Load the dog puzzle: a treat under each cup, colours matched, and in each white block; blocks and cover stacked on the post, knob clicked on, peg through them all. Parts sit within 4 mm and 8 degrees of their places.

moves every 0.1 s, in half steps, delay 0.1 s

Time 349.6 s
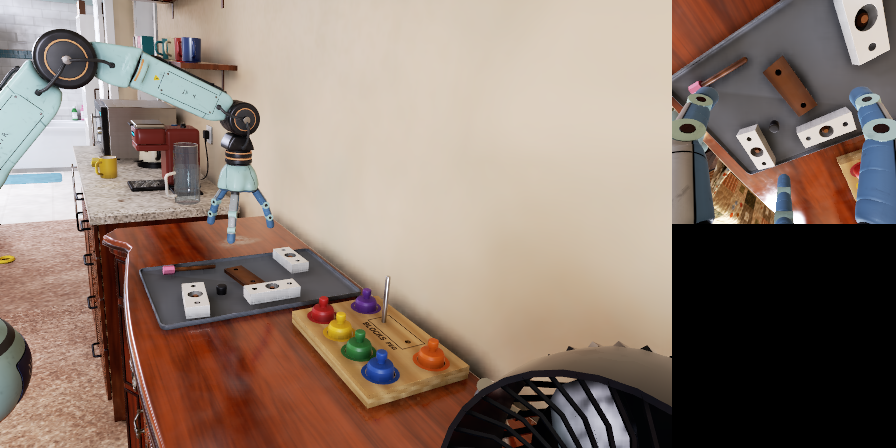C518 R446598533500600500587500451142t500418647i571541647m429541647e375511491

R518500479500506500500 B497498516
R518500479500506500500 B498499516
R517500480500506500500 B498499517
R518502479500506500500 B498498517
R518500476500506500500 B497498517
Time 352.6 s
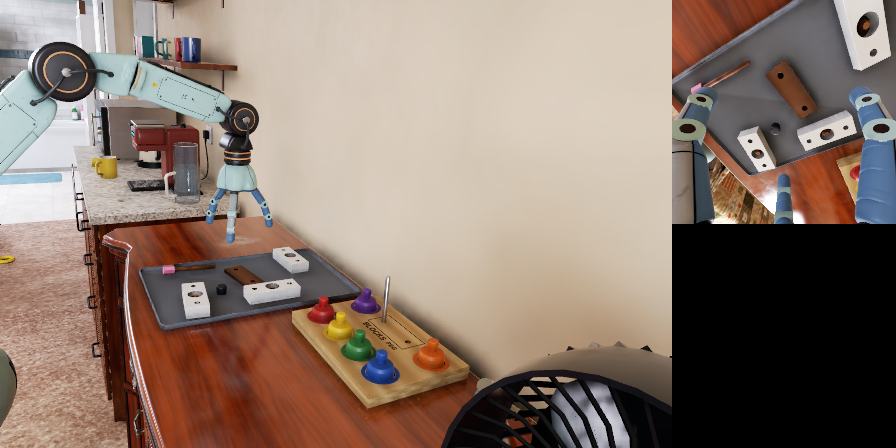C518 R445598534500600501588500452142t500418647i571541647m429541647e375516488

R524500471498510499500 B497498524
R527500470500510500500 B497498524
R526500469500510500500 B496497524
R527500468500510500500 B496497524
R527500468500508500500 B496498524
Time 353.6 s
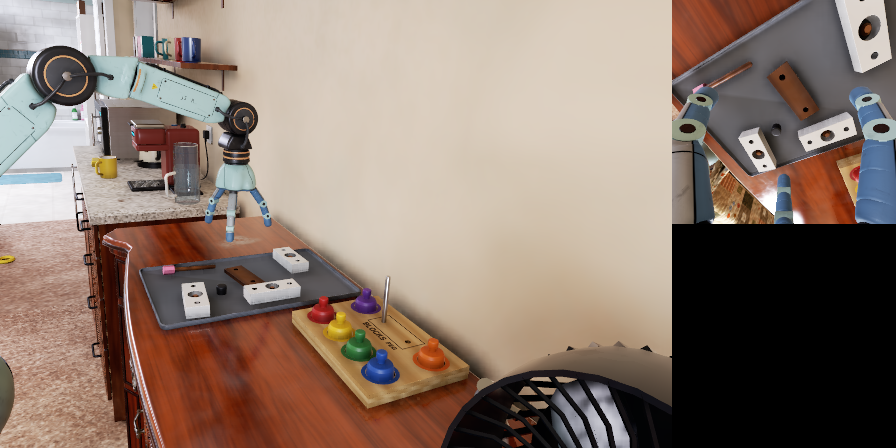C518 R445598535500600500588500453142t500418647i571541647m429541647e376518487

R527500468498510499500 B496497525
R527500468500510500500 B496498525
R527500468500510500500 B496498525
R527500468500510500500 B497498525
R528500469500510500500 B496497526
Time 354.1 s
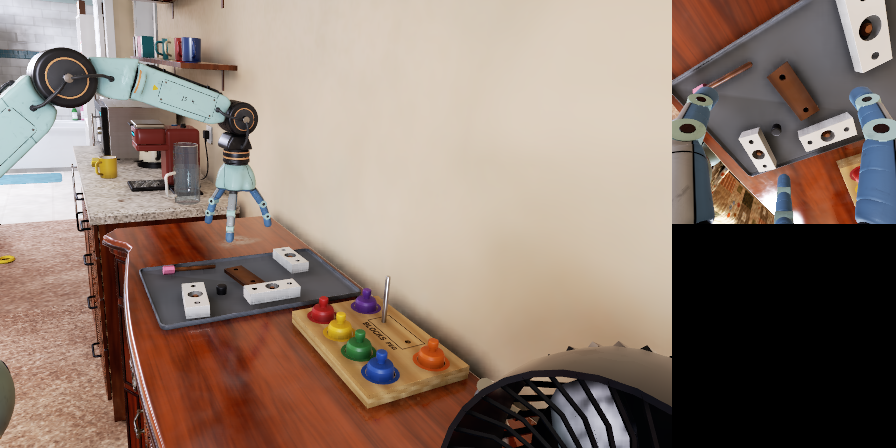C518 R445598535500600500588500453142t500418647i571541647m429541647e376519485

R531500468500510500500 B496497526
R528500466500510500500 B496498525
R527500468500510500500 B496498525
R526500469500508500500 B496498526
R530502467500510500500 B497497526
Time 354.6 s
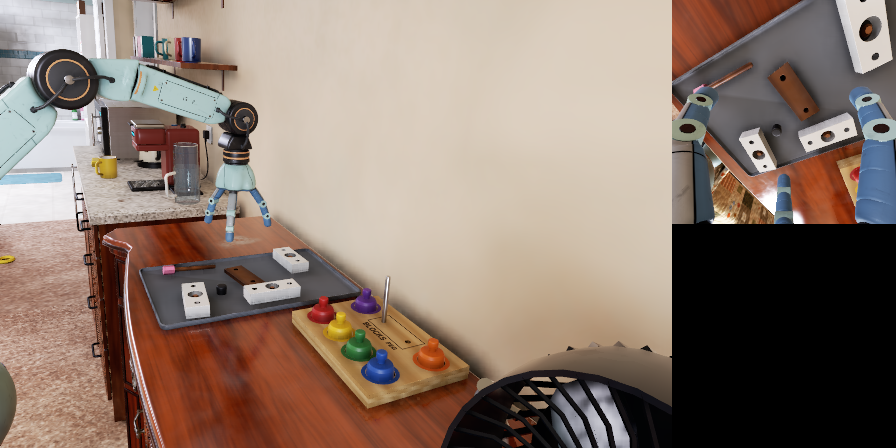C518 R444598536500600500588500453142t500418647i571541647m429541647e377520485

R530502467498510499500 B497497525
R530500467498510499500 B496498525
R527498468500510500500 B496498526
R525498466500510500500 B496498526
R528500469500510500500 B496497525
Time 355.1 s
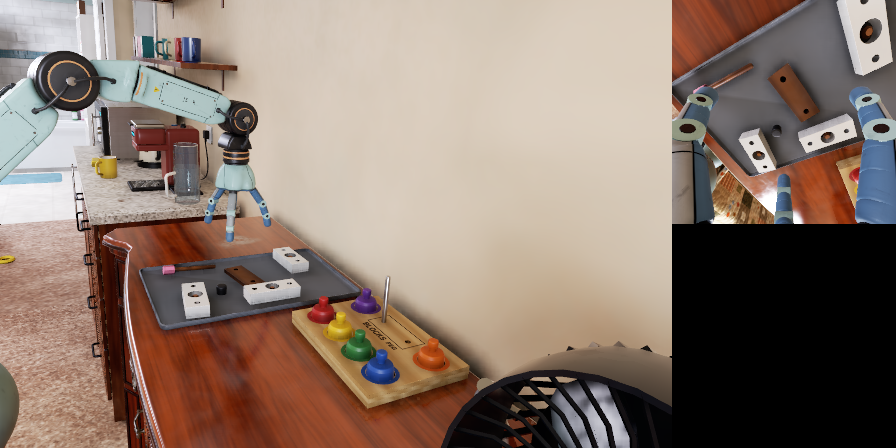C518 R444598536500600500588500453142t500418647i571541647m429541647e378520484

R530500467500510500500 B496497525
R530500467500510500500 B496498526
R527500468500510500500 B496498526
R526500469500510500500 B496498525
R530500467498510499500 B497497525
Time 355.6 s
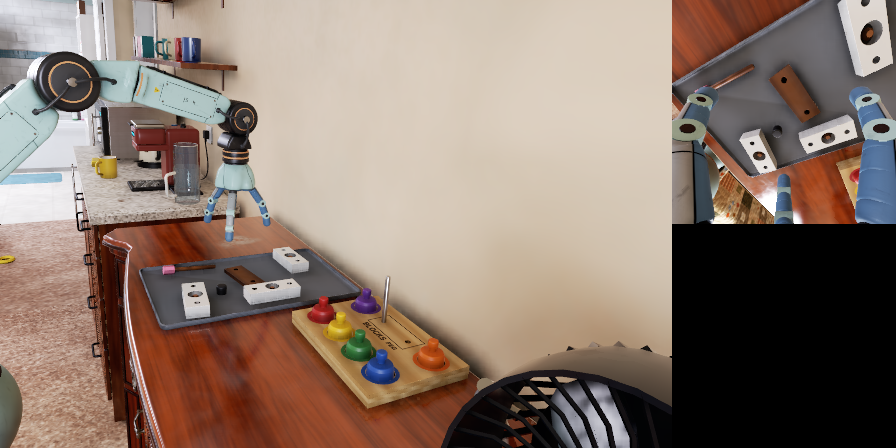C518 R444598537500600500589501454142t500418647i571541647m429541647e378521483

R530500467498510499500 B497497526
R528502469500508500500 B496498525
R527502468500508500500 B496498525
R528500466500510500500 B496498526
R528500469500510500500 B496498526
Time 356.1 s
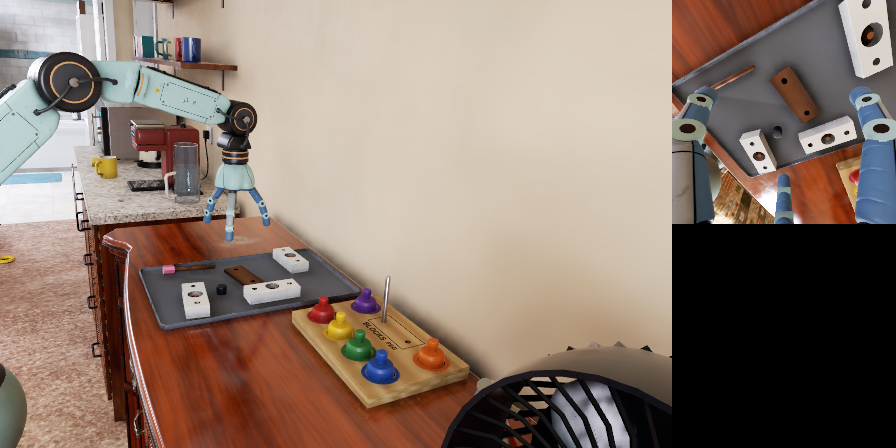C518 R444598537500600500589500454142t500418647i571541647m429541647e379521482

R528500469500510500500 B496497525
R526500469500510500500 B496497525
R528500469500510500500 B496498524
R527500470500510500500 B497498524
R526498469500510500500 B497498525
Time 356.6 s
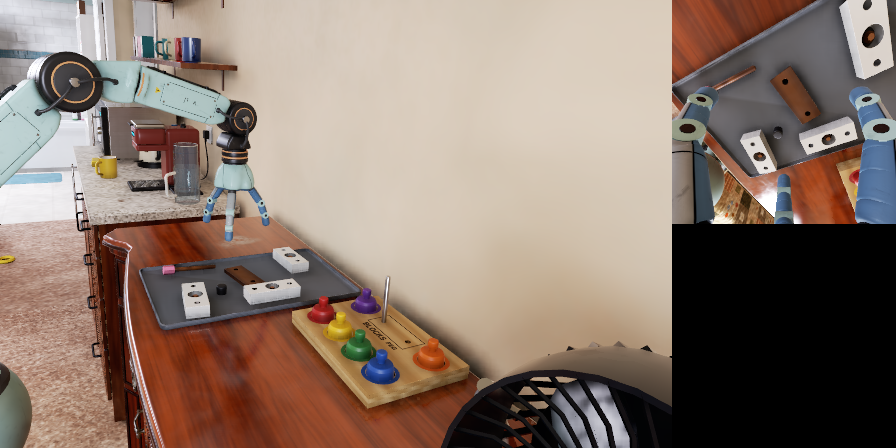C518 R444598537500600500589500454142t500418647i571541647m429541647e380521481

R527500470498510499500 B496498525
R528500469498510499500 B496497524
R527500468500508500500 B496497524
R527500470500508500500 B497498524
R526500472500508500500 B497498524
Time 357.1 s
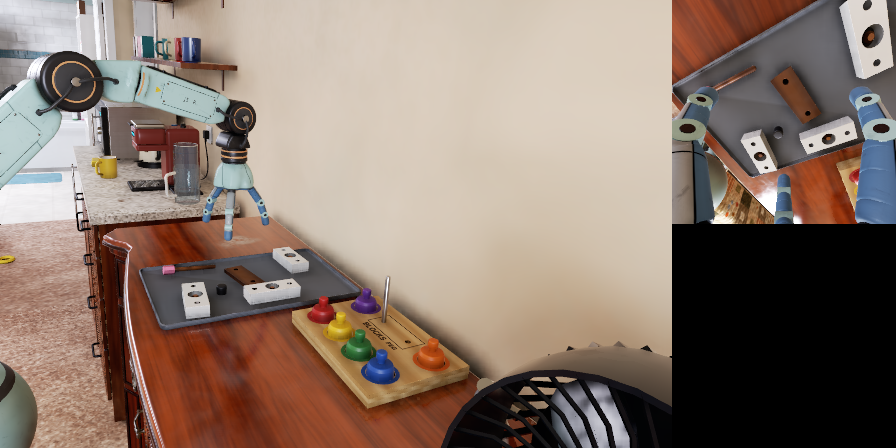C518 R443598537500600500589500454142t500418647i571541647m429541647e381520480

R524500471500510500500 B496498524
R527500470500510500500 B496498524
R528500469500510500500 B496498524
R526500472500508500500 B497498523
R525500474500508500500 B497498523
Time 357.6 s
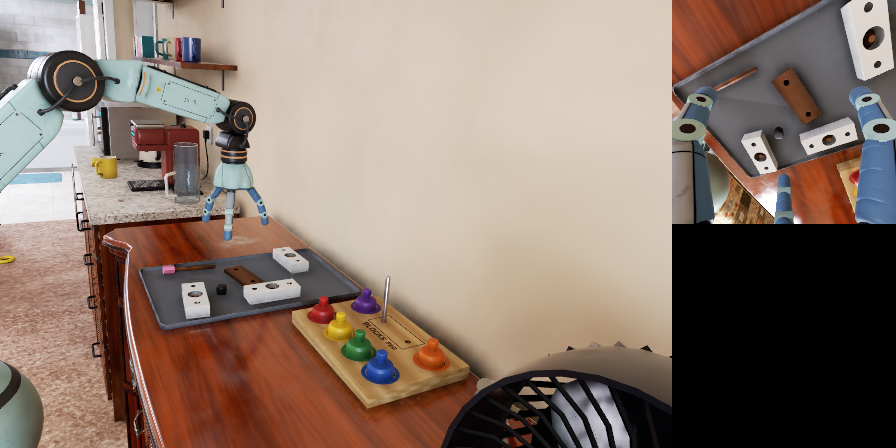C518 R443598538500600500589500455142t500418647i571541647m429541647e381520480

R526500472500510500500 B497498523
R527500470498510499500 B496497523
R526500469498508499500 B496497522
R526500472500508500500 B497498522
R525500474500508500500 B497498522
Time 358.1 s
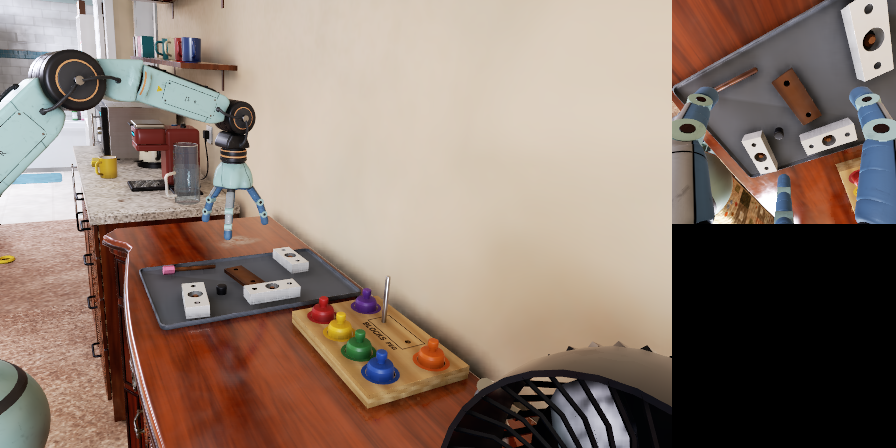C518 R443598538500600500589500455142t500418647i571541647m429541647e382520479

R522500474500508500500 B497498523
R525500474500508500500 B497498522
R525500474500508500500 B497498521
R525500474500508500500 B496498521
R525500474500510500500 B497498521
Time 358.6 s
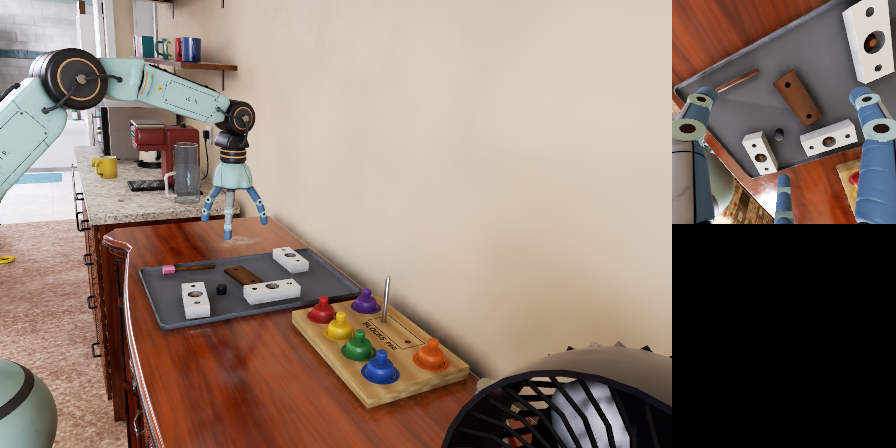C518 R442598539500600500590500456142t500418647i571541647m429541647e383519479

R523500472500508500500 B497498521
R522500474500508500500 B497498521
R522500477498508499500 B497498521
R524500475498508499500 B497498520
R522500477500508500500 B497499519
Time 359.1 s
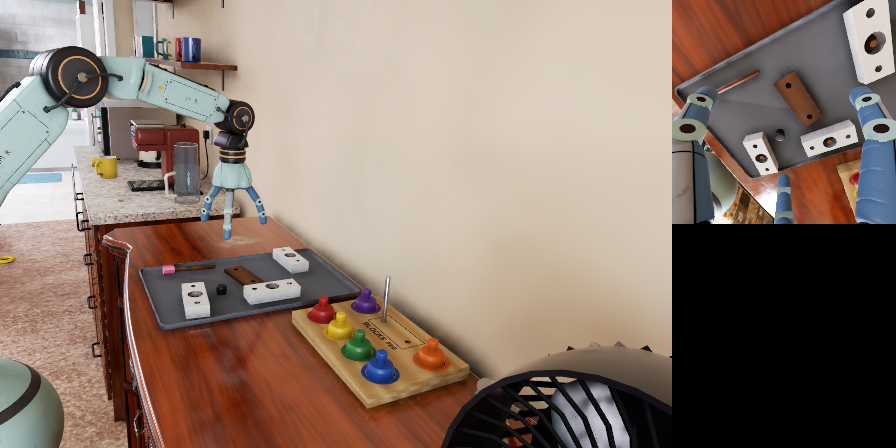C518 R442598539500600500590500456142t500418647i571541647m429541647e383518478

R521500476500508500500 B497499519
R522500474500508500500 B497498519
R522500477500506500500 B497498519
R521500478500506500500 B497498519
R520500477500506500500 B497498519
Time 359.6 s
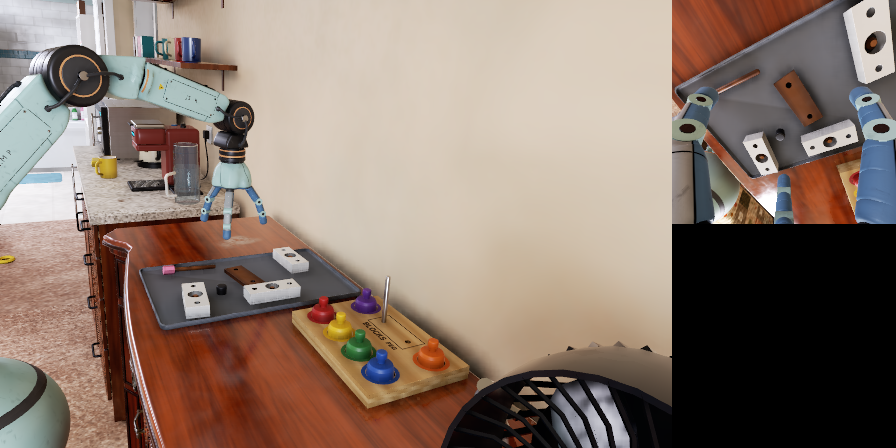C518 R442598539500600500590500456142t500418647i571541647m429541647e384518478

R520500477500508500500 B497498518
R521500478500508500500 B498499517
R521500478500506500500 B498499517
R518500479500506500500 B497498517
R518500479498506499500 B497498517
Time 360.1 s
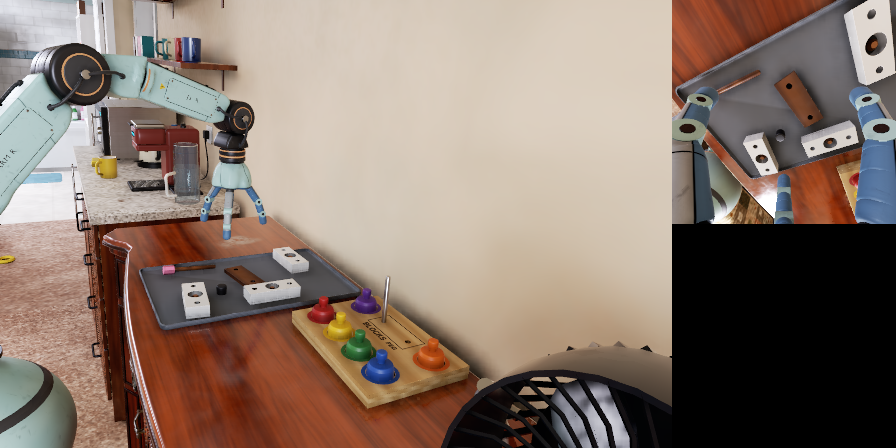C518 R441598539499600500590501456142t500418647i571541647m429541647e385517477

R519500482498506499500 B498499517
R519498482500506500500 B498499516
R517498480501506498500 B498498516
R520500480500506500500 B497498515
R518502483500506500500 B497499515
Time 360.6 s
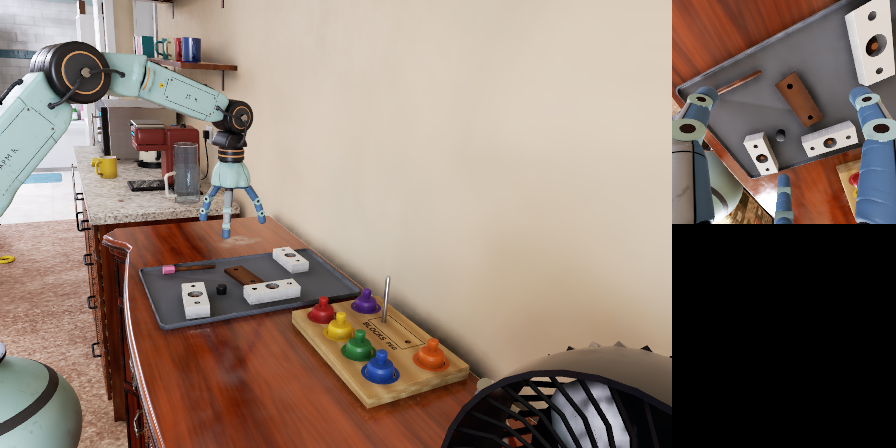C518 R441598539500600500590500457142t500418647i571541647m429541647e385516477

R516500482500506500500 B498499515
R514498481500506500500 B498499515
R515500484500506500500 B498499514
R516502485500506500500 B498498513
R518500483500506500500 B498498513
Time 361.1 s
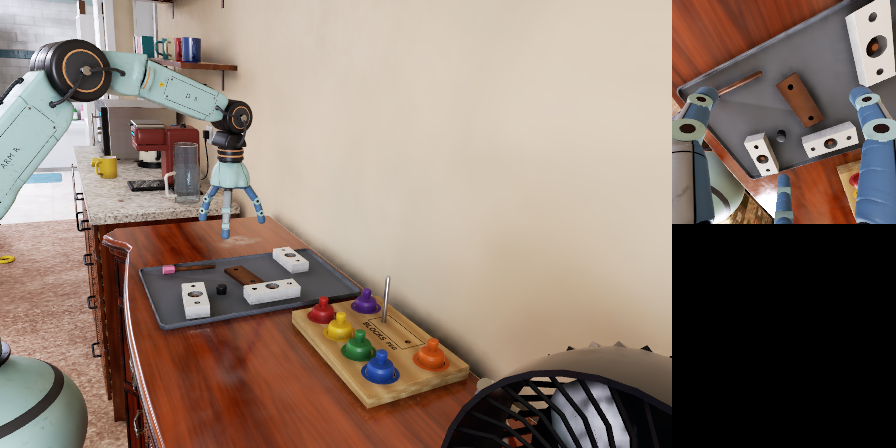C518 R441598540500600500590500456142t500418647i571541647m429541647e385516477

R516500485500504500500 B498499513
R514500485500504500500 B498499513
R512500484500504500500 B498499512
R514500485500504500500 B498499512
R512500487498504499500 B499499512
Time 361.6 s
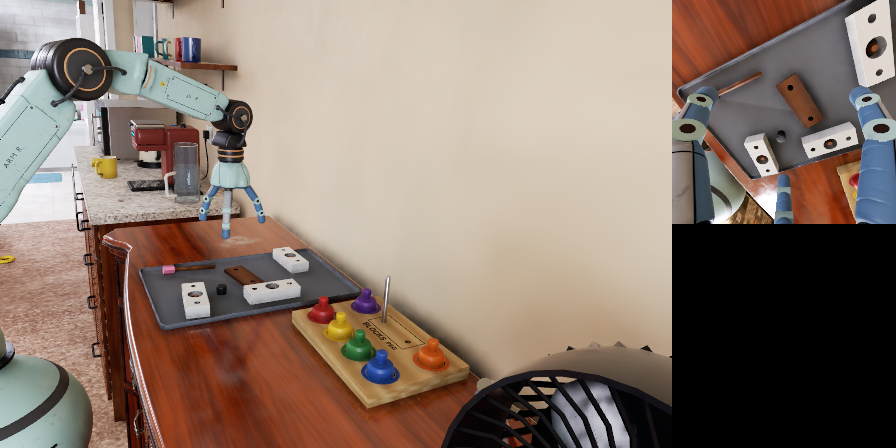C518 R441598540500600501590500457142t500418647i571541647m429541647e386515477

R512500487498506499500 B499499511
R512500487 B498499510
R512500487500504500500 B498499510
R514500488500504500500 B498499510
R510500490500504500500 B499499510
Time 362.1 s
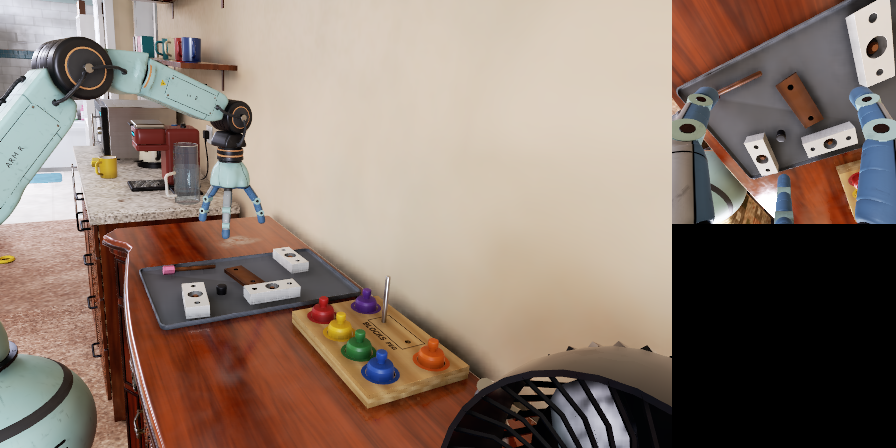C518 R441598540500600500590500457142t500418647i571541647m429541647e386515477

R510500490500504500500 B499499510
R510500490 B499499509
R511500488500504500500 B499499508
R510500490 B499500508
R506500492500502500500 B498500507
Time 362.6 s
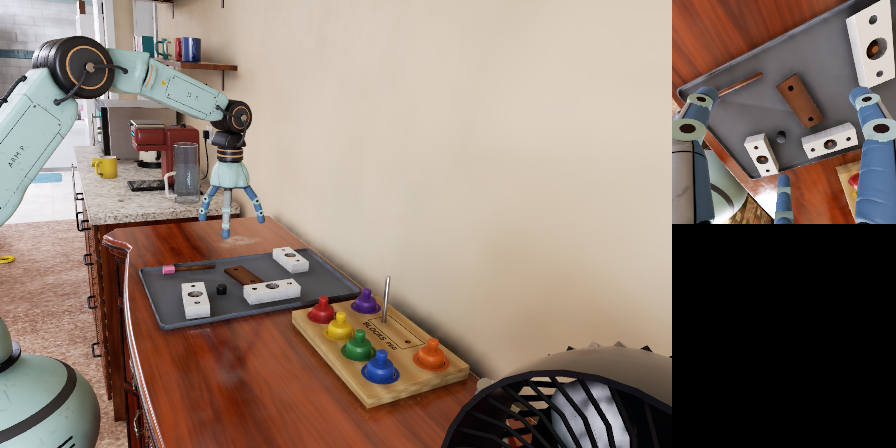C518 R441598540500600500590500457142t500418647i571541647m429541647e387514477

R506500492500502500500 B498499507
R509500492500502500500 B499499507
R510500493500504500500 B500499507
R506500492 B499500506
R505500494500502500500 B499500505
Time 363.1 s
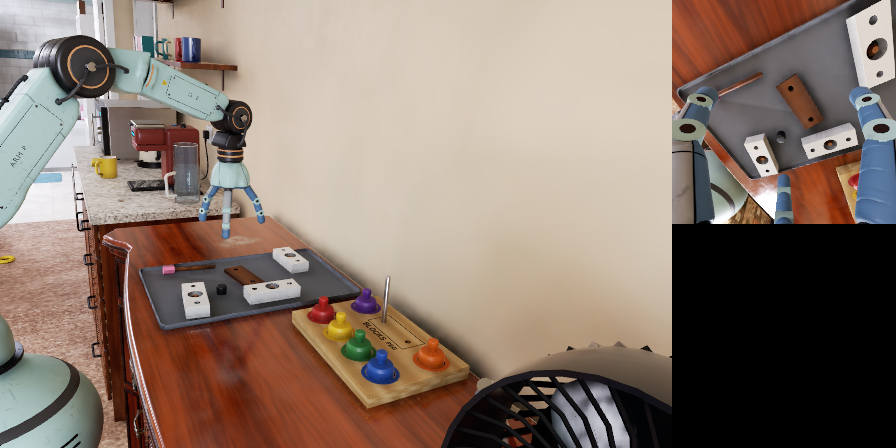C518 R440598540500600500590500457142t500418647i571541647m429541647e387514477

R506500492 B499500505
R506500495500502500500 B499499505
R504500498 B499499504
R505500496 B500500504
R505500494500502500500 B500500503
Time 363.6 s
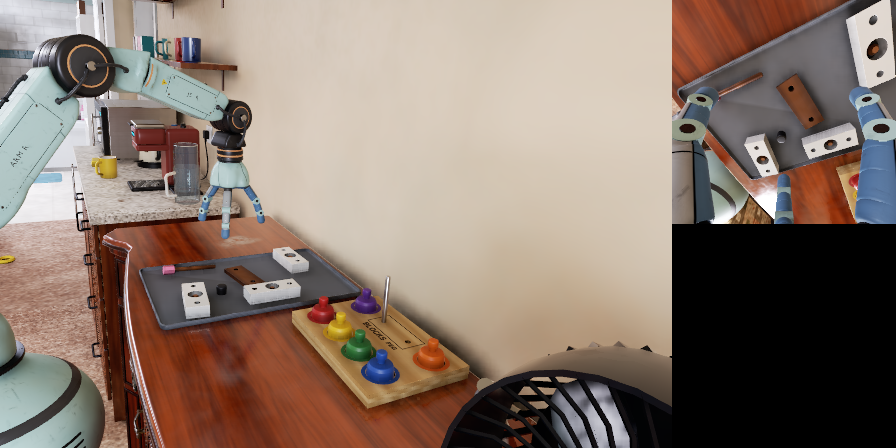C518 R440598540500600500590500457142t500418647i571541647m429541647e387514476

R502498494 B500500503
B499500503
R503500500
R504500498 B500499501
B500499501
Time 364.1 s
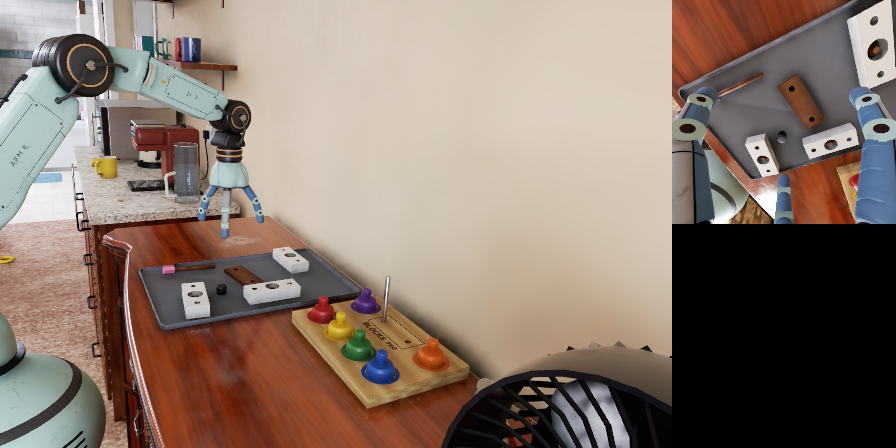C518 R440598540500600500590500457142t500418647i571541647m429541647e387513476

R500500500
R501500498500502500500
hold
hold
hold
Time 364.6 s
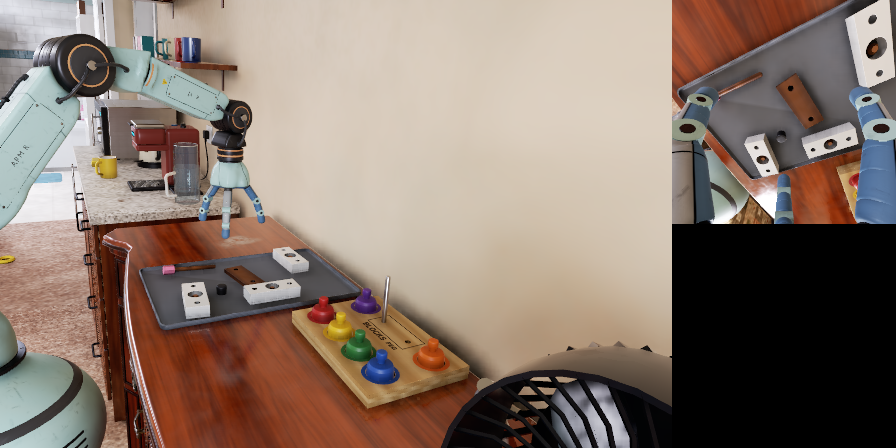C518 R441598540500600500590500457142t500418647i571541647m429541647e387513476

R502490501t500506500i495497500m505497500
R506480505t500512500i489494500m510494500
R527488518t500511500m510495500
R548508533501502498500t500509499i491495499m509495499
R567532548505504494500t500506500i491495500m509495500
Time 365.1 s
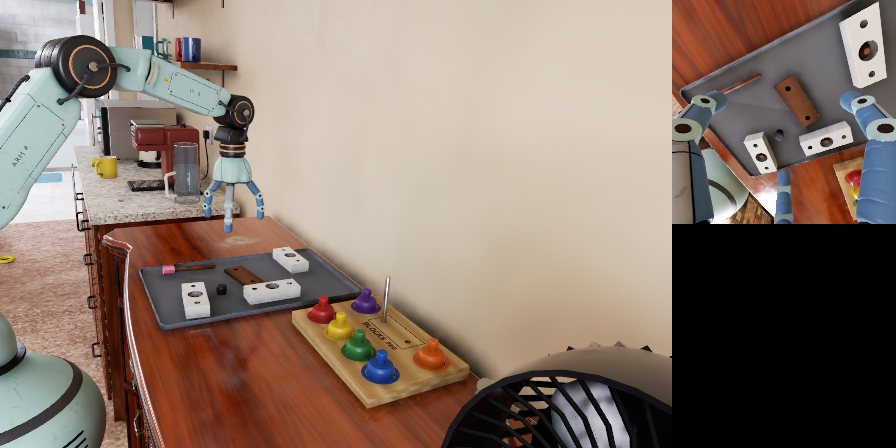C518 R443595542500600500590500457126t500429647i561535647m438536647e389515477

R578550556506506489500t500505500i490494500m509494500
R582556557507506488500t500505500i489494500m510494500
R581558556508506486500t500507500i496498500m508495500
R573554550508506489500t500508500i496498500m504498500
R557548540506504492500t500508500m502499500
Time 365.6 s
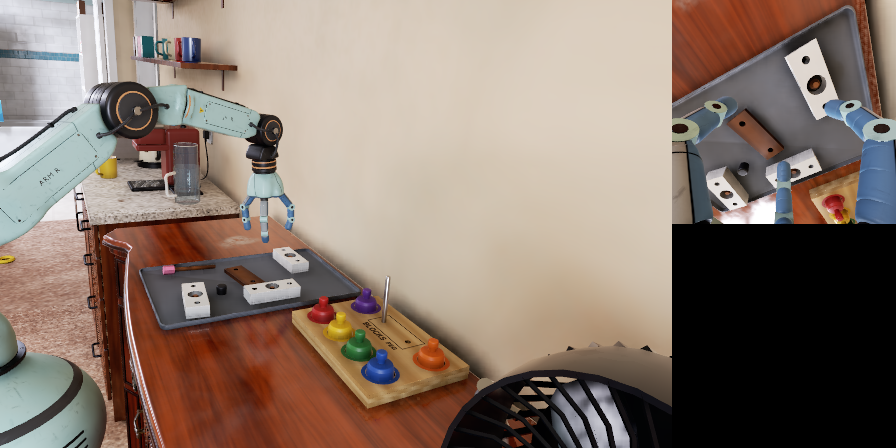C518 R464607556509600505587495452099t500439647i548528647m452528647e402534489

R538540526t500498500i495497500m504498500
R521530516502500497500t500501500i490494499m510494499
R508514506t500503500i500499500m500500499
R502504501t500506500i498498500m502499500
Rt500503499i505503500m495503500
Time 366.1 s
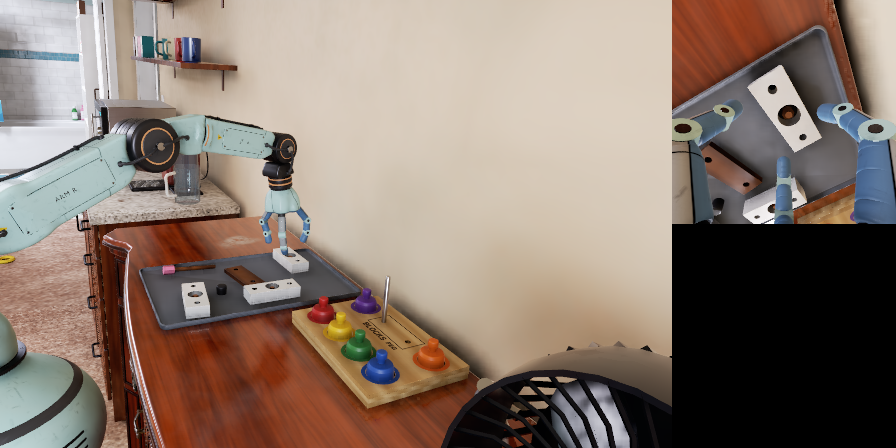C518 R473616563512599507586493450084t500444647i541524646m459524646e409548493

Rt500501500i503502500
R500504500
R501516498
R501530498
R500538500501500498500
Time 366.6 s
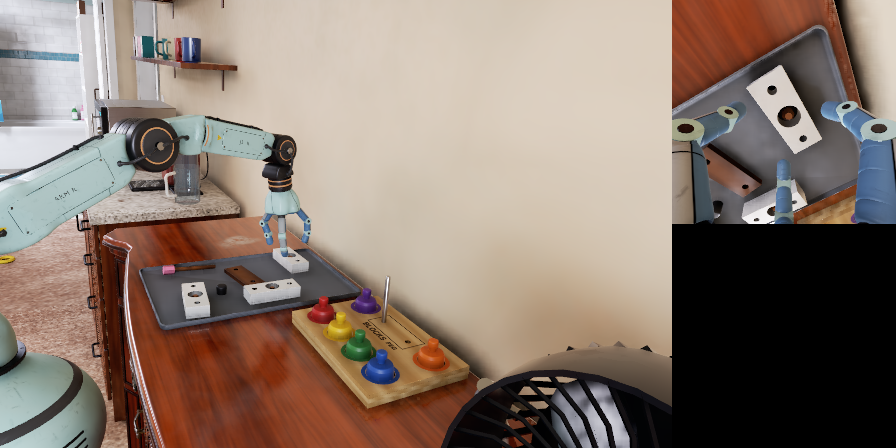C518 R473618563513599507586493450089t500447647i546526646m454526646e409548493

R500540500
R498532499
R498524499
R500512500
hold
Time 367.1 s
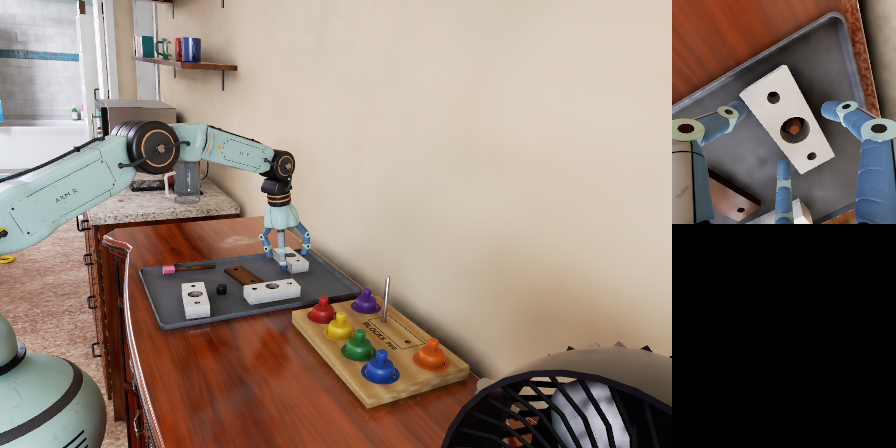C518 R473627563513599508586492450089t500447647i546526646m454526646e409549494

hold
Rt500506500i495497500m506497500
Rt500512500i489494500m511494500
Rt500512500m511494500
Rt500512500i489494500m510494500
Rt500512500i490494500m510494500
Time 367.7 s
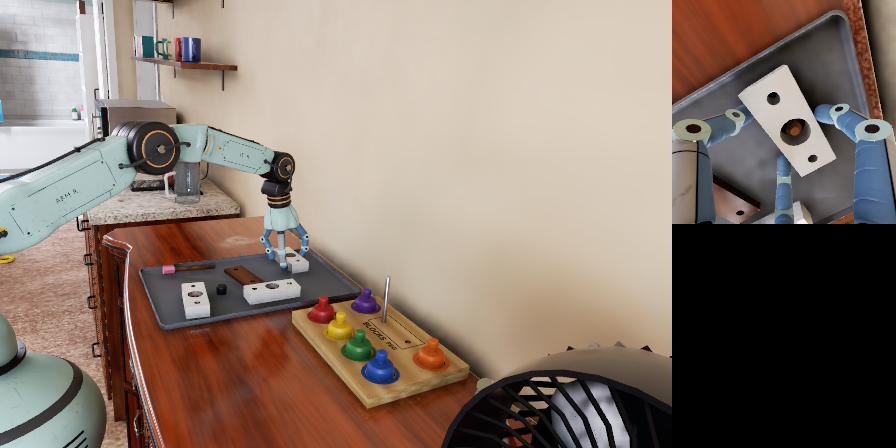C518 R473627563513599508586492450070t500458647i538522647m463522646e409549494

Rt500502499i497498499m502499499
Rt500504498i492495497m506498498
Rt500507497i486491496m510496497
hold
R500500500t500510498i484490496m512496498
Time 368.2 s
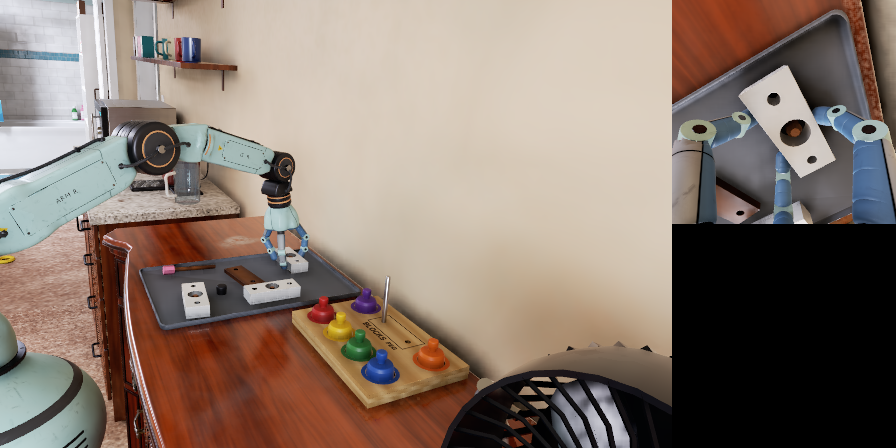C518 R473627563513599508586492450061t500463646i536521646m468517646e409549494

Rm511498498
Ri485491497
Ri485490496m510499498
R500496500499500502500t500507498m511500498
R500490500498500503500
R500482500498500503500
